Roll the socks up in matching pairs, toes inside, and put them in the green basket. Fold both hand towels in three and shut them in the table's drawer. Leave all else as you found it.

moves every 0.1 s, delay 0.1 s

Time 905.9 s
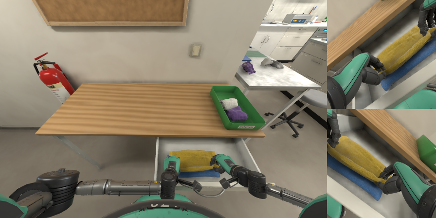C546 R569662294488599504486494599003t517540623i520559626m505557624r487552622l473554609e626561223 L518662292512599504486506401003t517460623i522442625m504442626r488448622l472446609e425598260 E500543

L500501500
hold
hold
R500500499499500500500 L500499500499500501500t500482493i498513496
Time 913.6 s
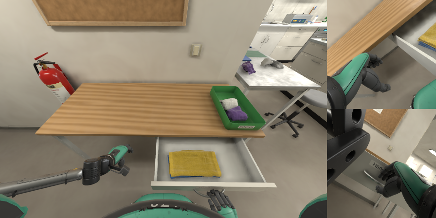C546 R555665262482566573496426567024t515528624i521567625m504566625r487567622l473569609e610581204 L455649300510599501485503401072t515497625i521410626m504409625r488409622l472407608e379561242 E500543

R500505504t500503500m500499500r500497500l500497500
R500503504t501510497i500495499m500498499r500495500l500495500
R500502503t500503500i500496500m500496500
R500501504t500502499i500498499m500500501
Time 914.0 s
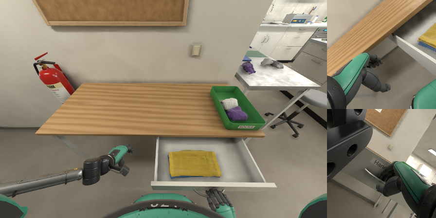C546 R555667264482566573497426567016t515533623i521563625m504563624r487563622l472564609e609582205 L455649300510599501485503401072t515497625i521410626m504409625r488409622l472407608e379561242 E500543

Rt501509497i500494498m500499500r500498500l500498500
Rt502522492i499488496m500496498r501500500l501500500
Rt502518493r500497500l500497500
Rt502517493i499489496m500496499
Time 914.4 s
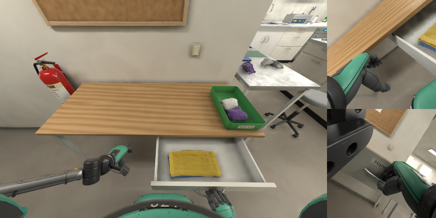C546 R555667264482566573497426567004t516541621i521559624m504558623r487560622l473562609e608583205 L455649300510599501485503401072t515497625i521410626m504409625r487409622l472407608e379561242 E500543

Ri500489496
R500499501t501511496i500492498m500499500r500498500l500498500
hold
Rr500498500l500498500
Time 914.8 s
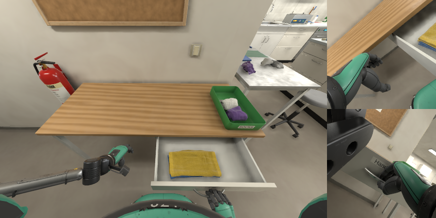C546 R555668265482566573497426567000t516541622i520557624m504556623r487557622l472558609e608583205 L455649300510599501485503401072t515497625i521410626m504409625r488409622l472407608e379561242 E500543

Rt501512496
Ri500492497m500499500r500498500
Rt501513495
Rm500499501l500499500
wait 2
Rt501514495i500491498r500499500l501498499
Ri500491497
Rm500499499r500499500l500499500
Rt501515494i499491497m500498500r500498500
R500498499
hold
Rt501516493i500490496l500498499
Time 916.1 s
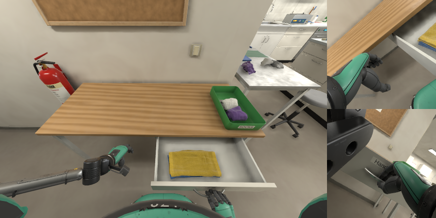C546 R555668265482566573497426567000t516542623i521556625m504554624r487552622l472557610e608583205 L455649300510599501485503401072t515497625i521410626m504409625r488409622l472407608e379561242 E500543

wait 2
R500499500t501515494m500498499
R500499502
R500498504l500499500
R500498507
R500498512t502517493
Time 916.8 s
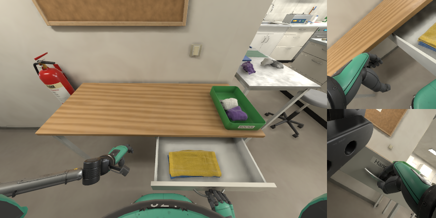C546 R555668266482567572497426567000t516541623i522554624m504551623r487552622l473556609e608583205 L455649300510599501485503401072t515497625i521410626m504409625r488409622l472407608e379561242 E500543

R500498517t502520492i499492497l500499500
R501498524t503522489i499491496m500501500
R501498529t503524489
R500498532i499490496m500501500l500499500
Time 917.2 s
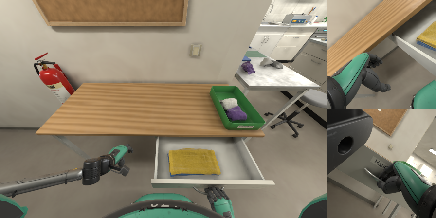C546 R555668270482566573497426567000t516541623i521551623m504548622r488550621l473555609e608584207 L455649301510599502485503401072t515497625i521410626m504409625r488409622l472407608e379561243 E500543

R500498532m500501501r500501500
R500498531500500500500
R500498531
R500497531t503524489i498491496m500501501r500501501l500499500
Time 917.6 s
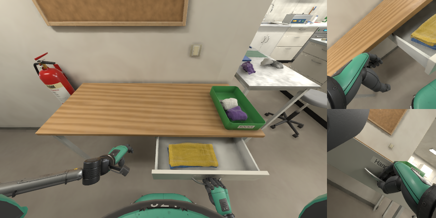C546 R555668280483566573497426567000t516542623i522551623m504547621r488549621l473554609e608585210 L455649301510599502485503401072t515497625i521410626m504409625r488409622l472407608e379561242 E500543

R500497531
R500497531500500500500
R500497532l500499500
R500497531
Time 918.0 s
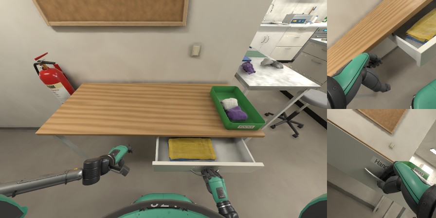C546 R555668290483566573497426567000t515541623i520551623m505547621r488549621l473553609e607587213 L455649301510599502485503401072t515497625i521410626m504409625r488409622l472407608e379561242 E500543

R500497531
R500497531l500499500
R500497532
R500497531
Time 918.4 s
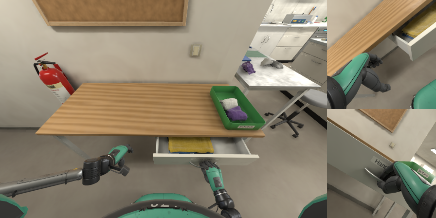C546 R555668300483566573497426567000t515542623i520551623m505546621r488549621l473553609e606589217 L455649301510599502485503401072t515497625i521410626m504409625r488409622l472407608e379561242 E500543

R500497531l500499500
R500497530
R500497530
R500497528
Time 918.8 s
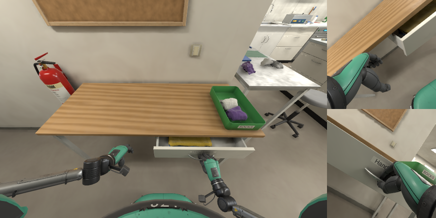C546 R555668310483566573497426567000t515542623i520551623m505546621r488548621l472552609e605591221 L455649301510599502485503401072t515497625i521410626m504409625r488409622l472407608e379561242 E500543

R500497526t503524489
R500497523
R500497521
R500497517
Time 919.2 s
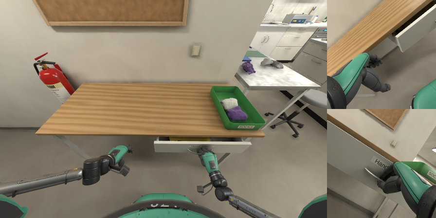C546 R555668318483566573496426567000t515542623i520551623m505546621r488549621l472552609e603592225 L455649301510599501485503401072t515497625i521410626m504409625r488409622l472407608e379561242 E500543

hold
hold
Ri500490496
hold
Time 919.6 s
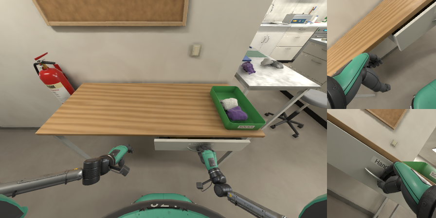C546 R555668320483566573496426567000t515542623i521551624m505546621r488549621l472552609e603593226 L455649300510599501485503401072t515497625i521410626m504409625r488409622l472407608e379561242 E500543

R500497508l500498499
R500497510t503524489m500501501r499501501
R500497511
R500497512t503525489
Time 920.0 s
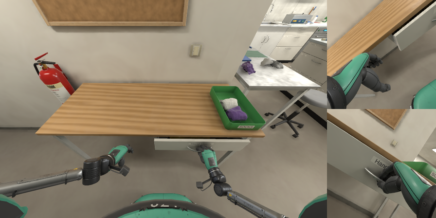C546 R555668321483566573496426567000t515542623i522550624m505546621r488548621l472551609e603593227 L455649301510599502485503401072t515497625i521410626m504409625r488409622l472407608e379561242 E500543

R500497512
R500497512t503525488
R500497512t503526488r500501500
R500497512
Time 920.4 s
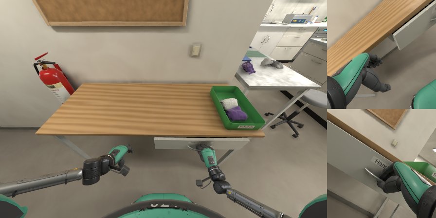C546 R555668323483566573496426567000t515542623i522550624m505546621r488548621l472551609e602593228 L455649301510599501485503401072t515497625i521410626m504409625r488409622l472407608e379561242 E500543

R500497512500501500500
R499497512r500501501
R500497512m500501501l500499500
R500497512
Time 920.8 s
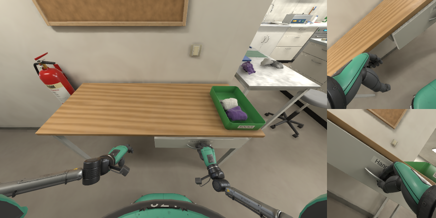C546 R555668325483566573496426567000t515542623i522550624m505546621r488548621l472551609e601594229 L455649301510599501485503401072t515497625i521410626m504409625r488409622l472407608e379561242 E500543

R500497512i498490495
R500497512m500501500
R500497512
R500497512
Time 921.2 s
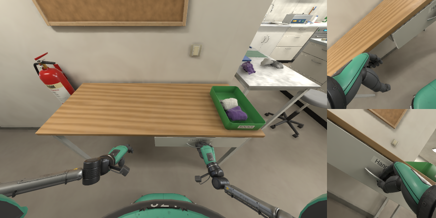C546 R555668327483566573496426567000t515542623i522550624m505546621r488548621l472551609e601594230 L455649301510599501485503401072t515497625i521410626m504409625r488409622l472407608e379561242 E500543

R500497512
R500497512
R500497512m500501501
R500497511
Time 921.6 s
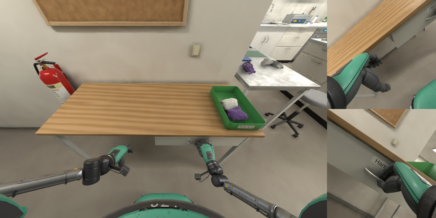C546 R555668330483566573496426567000t515542623i522550624m505546621r488548621l472551609e600595231 L455649301510599501485503401072t515497625i521410626m504409625r488409622l472407608e379561242 E500543

R500497511
hold
hold
R500496509
R500496506t502520492i498493497m500501501
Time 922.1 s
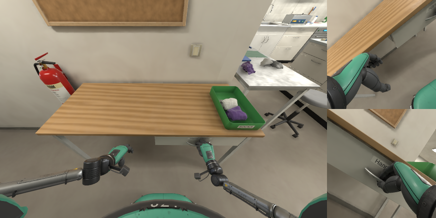C546 R555668330483566573496425567000t515542623i522550623m505545621r488547621l473551609e600595232 L455649301510599502485503401072t515497625i521410626m504409625r488409622l472407608e379561242 E500543

R500495504500499501500t501507498i499498499m500501500r500501500
R500494501t500499500i501500500l500501500
R500494500i501501500m500502500r500502500l500502500
R500496499499500501500t500503499i501500500m500501500r500501500l500501500
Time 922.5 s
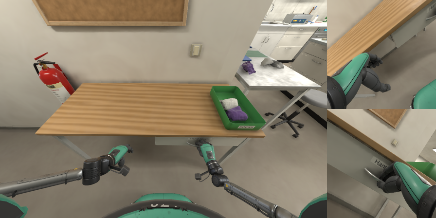C546 R555667329482566573496425567000t515539624i522550624m505545621r488547621l473551609e601594231 L455649300510599501485503401072t515497625i521410626m504409625r488409622l472407608e379561242 E500543

R500497498t500504499i500501500m500502501r500502501l500501500
R500497497t500502499i500503500m500504501r500503501l500502500
R500497497t500497498i500509500m500511501r500508500l500507500
R500497497t500501498i499504501m500510502r500508500
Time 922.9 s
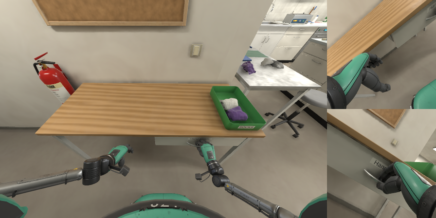C546 R555666329482566573497426567000t515536625i523552624m505547622r488549621l473553609e602594230 L455649300510599501485503401072t515497625i521410626m504409625r488409622l472407608e379561242 E500543

Rt500496499i499508502m499516503r500511500l500509500
R500498499t500496500i499505501m499516504r500507500l500507500
R500498500t500493500i499507501m499520504r499512501l500508500
R500498501t500496500i500504500m499519503r499511501
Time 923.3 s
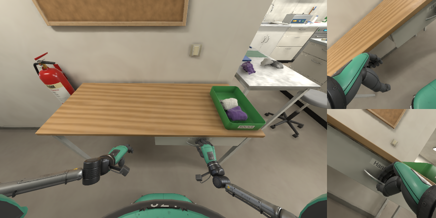C546 R555666327482566573497426567013t515532624i522561625m504557622r488559621l473563609e602593230 L455649300510599501485503401072t515497625i521410626m504409625r488409622l472407608e379561242 E500543

Rt500498501m499518503r499507501
Rt500500501i500501500m499516503
Rm499515504
Rm499515504
